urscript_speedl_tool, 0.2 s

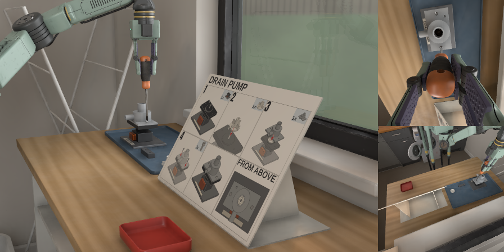R -135 152 1484, 1 100 0, 96 0 27, 31. Base. Camera 403, 0 22 98, 100 0 0

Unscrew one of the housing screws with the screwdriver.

speedl(in_tool([-0.002, 0.006, -0.003, 0.01, -0.02, 2.19]), a=5)
rq_move(254)
set_base([0.000, 0.000, 0.00])
